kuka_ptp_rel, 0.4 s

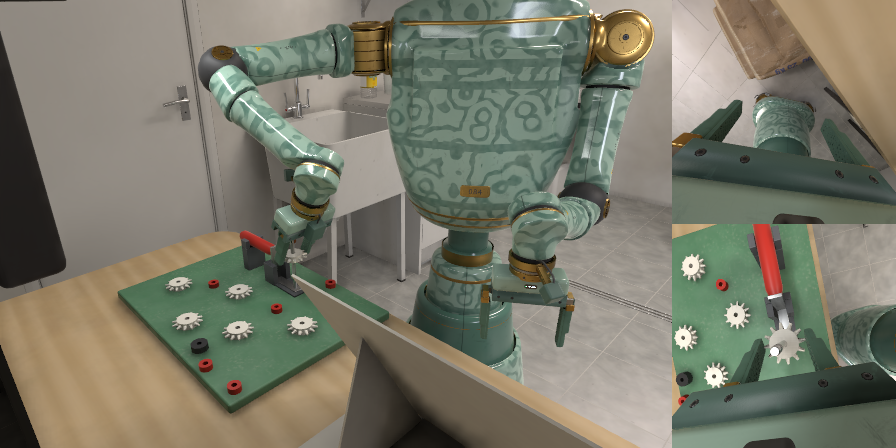R joints 93 56 -124 117 108 -103 42, 314 -348 106, -24 -37 -90, -83 56 0, 55. L joints 19 -4 -26 94 56 -139 80, 403 81 30, 0 0 -100, 0 -100 0, 110. Torso joints 390. Camera 1134 -51 538, -89 -22 -40, -23 97 -4

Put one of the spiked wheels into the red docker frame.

R: PTP_REL {A1 -8.87, A2 -3.83, A3 0.61, A4 -7.57, A5 -7.89, A6 7.24, A7 -2.98}
R: GRIP(51.7)
